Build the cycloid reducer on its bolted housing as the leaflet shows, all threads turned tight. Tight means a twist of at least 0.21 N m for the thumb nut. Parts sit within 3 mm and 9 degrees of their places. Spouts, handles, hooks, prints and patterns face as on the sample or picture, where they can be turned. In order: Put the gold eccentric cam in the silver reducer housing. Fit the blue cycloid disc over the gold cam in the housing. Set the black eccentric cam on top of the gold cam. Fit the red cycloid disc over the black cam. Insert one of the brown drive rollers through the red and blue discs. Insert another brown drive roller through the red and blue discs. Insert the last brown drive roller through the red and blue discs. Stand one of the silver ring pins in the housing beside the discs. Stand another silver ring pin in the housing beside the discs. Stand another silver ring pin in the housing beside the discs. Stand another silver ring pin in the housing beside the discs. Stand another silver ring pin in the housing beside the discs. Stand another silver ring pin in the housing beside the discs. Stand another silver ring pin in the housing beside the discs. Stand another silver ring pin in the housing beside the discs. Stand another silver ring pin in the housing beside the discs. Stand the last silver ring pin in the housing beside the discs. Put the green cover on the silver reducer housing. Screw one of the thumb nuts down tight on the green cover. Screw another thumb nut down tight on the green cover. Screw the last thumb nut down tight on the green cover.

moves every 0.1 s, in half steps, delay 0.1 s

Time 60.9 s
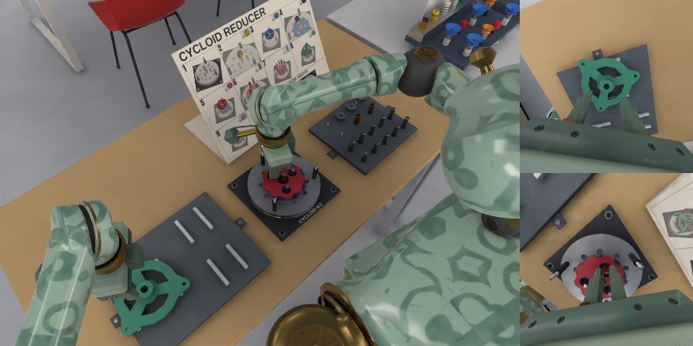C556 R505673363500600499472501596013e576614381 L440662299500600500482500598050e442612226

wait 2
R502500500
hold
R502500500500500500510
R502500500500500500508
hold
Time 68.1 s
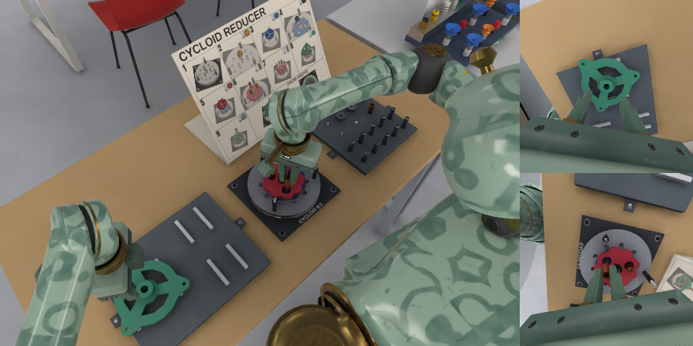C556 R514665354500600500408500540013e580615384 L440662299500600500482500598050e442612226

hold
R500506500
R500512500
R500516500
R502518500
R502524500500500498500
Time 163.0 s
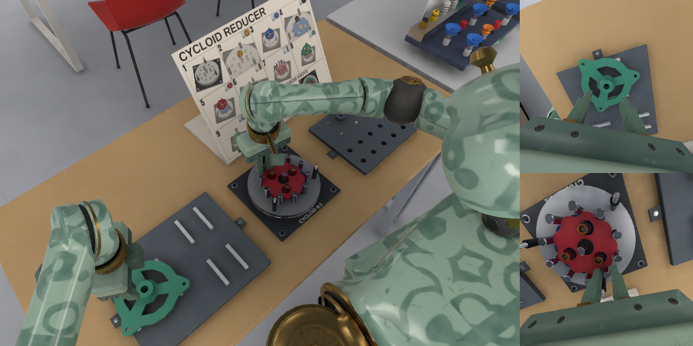C556 R501674368500600500415500448018e572628377 L440662299500600500482500598050e442612226

R500482500 L500508500
R504464504500502500524 L502520498
R523450518500508500500 L502536498
R547444538500514500500 L500546500
R565462556500520500500 L500538500
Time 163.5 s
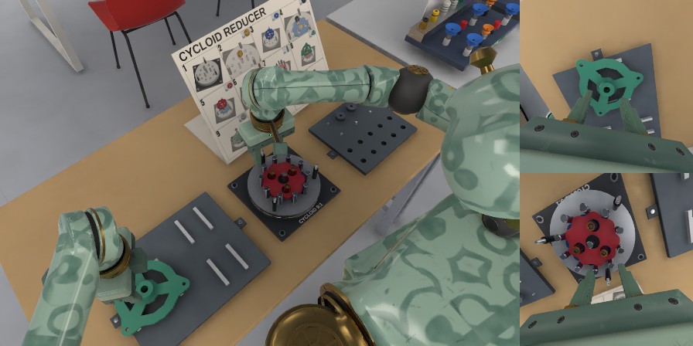C556 R504665371500600500412500452042e574624379 L440668298500600500482500598050e442612226

R578484567500526498500 L502524500
R584496570500528498500 L502510498
R584498572500526500500
R584498572498526500500
R584496570498526498500 L500500500
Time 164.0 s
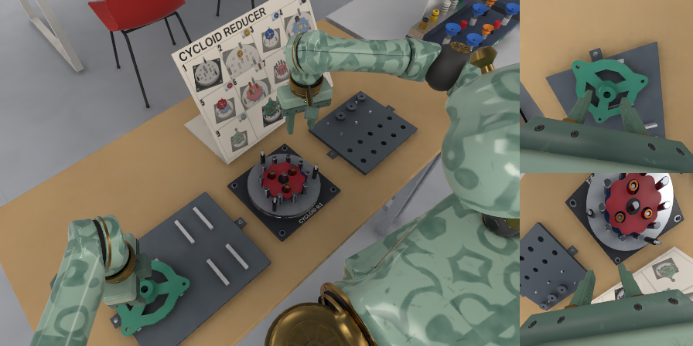C556 R525662390499600500404499474042e595619390 L440673298500600500482500598050e442613226

R584496570500526498500e575500515
R582496569500526498500e574504508
R580498567500526498500
R575498563500526498500
R558496549500520500500
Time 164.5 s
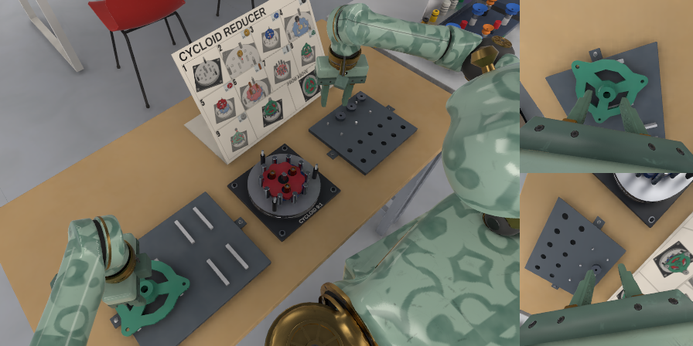C556 R547661410500600500400500499042e615619394 L440673298500600500482500598050e442613226

R537496531502512500500
R517498514
R504500502
hold
hold
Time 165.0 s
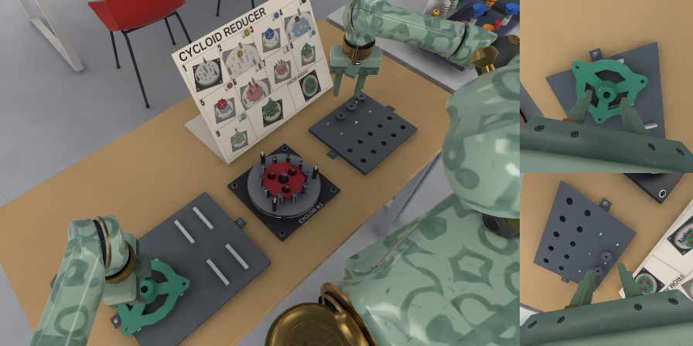C556 R554661416500600500400500507042e622619394 L440673298500600500482500598050e442613226

hold
hold
L502506500
L502516500
L502526500
L502530500
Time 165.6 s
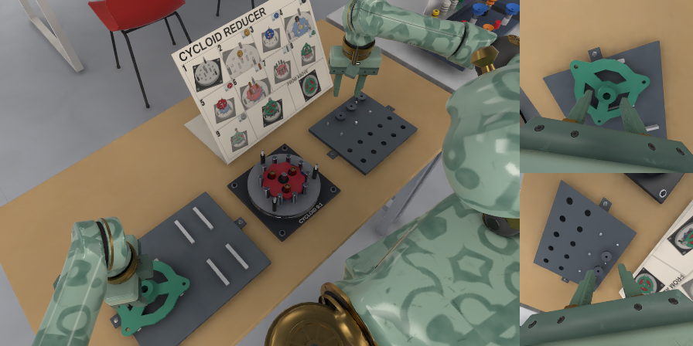C556 R554661416500600500400500507042e622619394 L440675299500600500482500598050e442613226

L500526500
L500520500
L502510500
hold
hold
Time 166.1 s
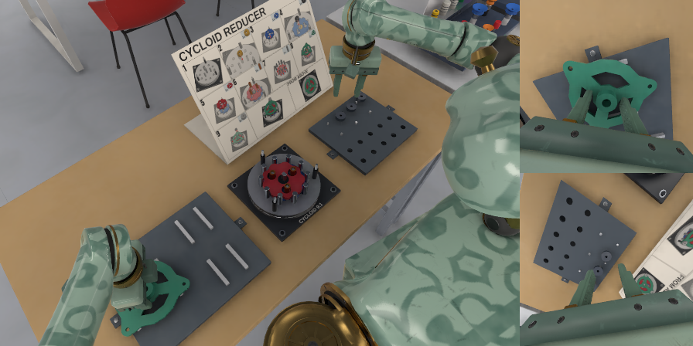C556 R554661416500600500400500507042e622619394 L441681299500600500482500598050e442613227

L500498500500500500479
hold
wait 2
L500496498500500500495
L500482500
L506464505
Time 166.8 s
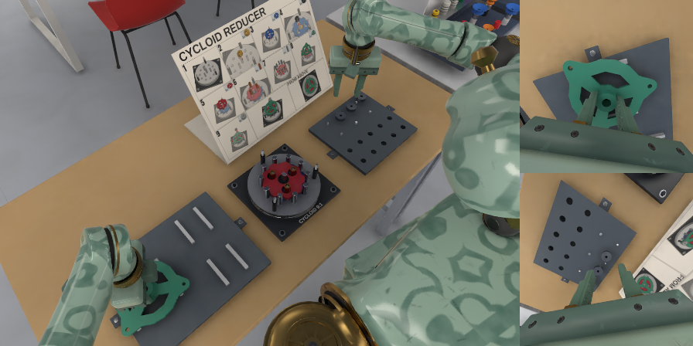C556 R554661416500600500400500507042e622619394 L440681299500600500482500598033e442613227

R502498500 L528454523
L554450543
L571456558
L578464567e473488582
L582468569e478482594
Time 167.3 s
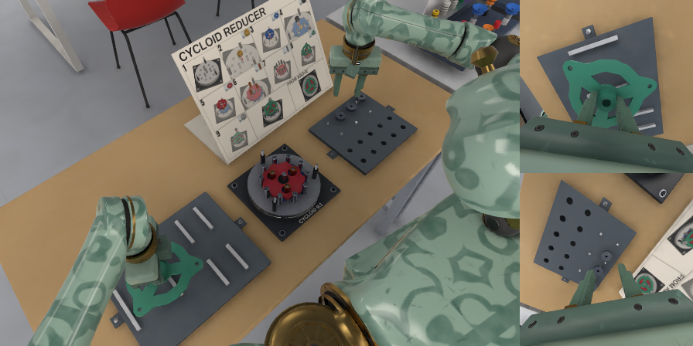C556 R554661416500600500400500507042e622619394 L451670307500600500482500598033e438613236

L582468567e485484603
L584474568e493484608
L584478570
L584482570502500498500
L584486570
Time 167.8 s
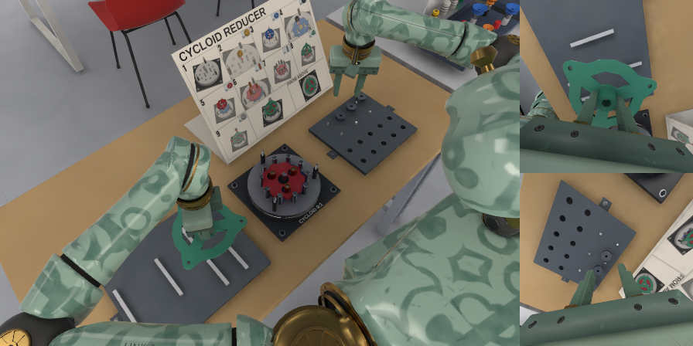C556 R554660416500600500400500507042e622619394 L473662327499600499482501598033e435608265

L584490572
L584494572
L586498570
L586498570
L582498569
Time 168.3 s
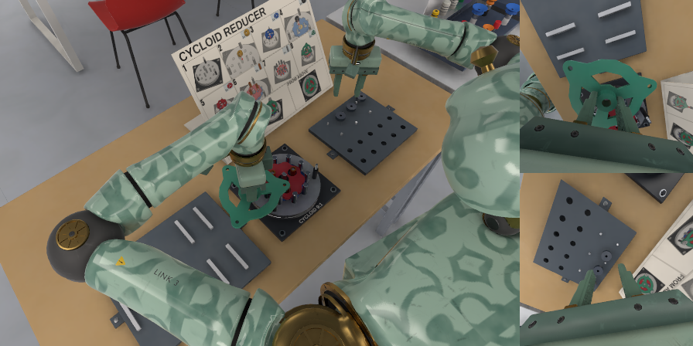C556 R554661416500600500400500507042e622619394 L496660346500600499482501598033e444608296

L577500565
L554508547
L530514527
L511510511
hold
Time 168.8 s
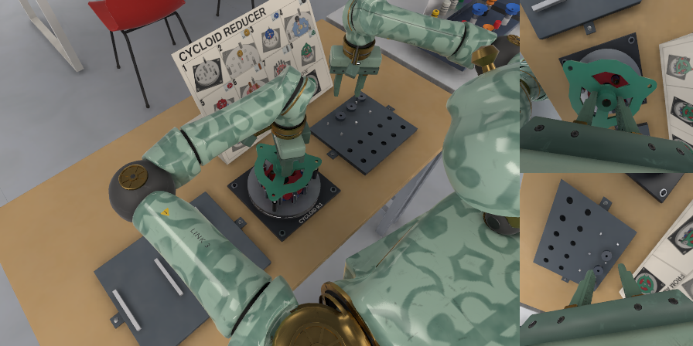C556 R554661416500600500400500507042e622619394 L513662361500600500482500598033e457609314

hold
hold
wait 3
L502502498
L502508498
L500510500498500500500
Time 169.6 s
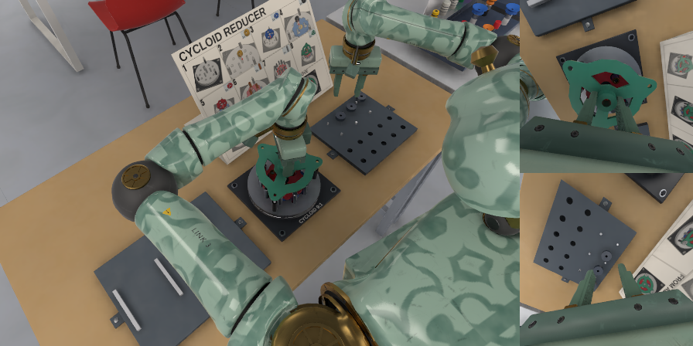C556 R554661416500600500400500507042e622619394 L513663361500600500482500598033e457610315

L500510500
L500516498
L500520498
L500516500
L500512500
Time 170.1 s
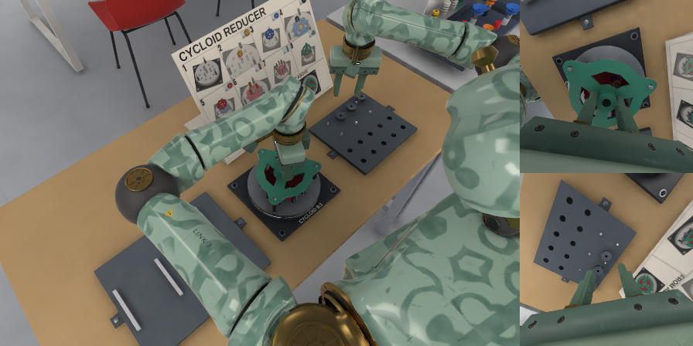C556 R554661416500600500400500507042e622619394 L513668361500600499482501598033e457613315

hold
hold
L500500498500500500517
hold
hold
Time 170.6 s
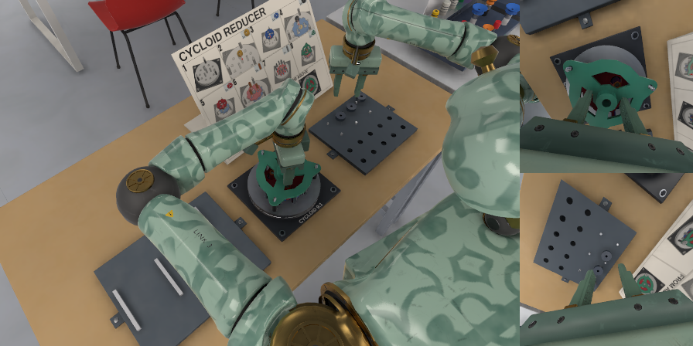C556 R554661416500600500400500507042e622619394 L513670361500600499482501598050e457614315

hold
R500500498 L500496498
R500512498 L500482498
R500528498 L495468493500500500540
R502550500500502500500 L470468471500500500540
R502566498 L440474449502500500540
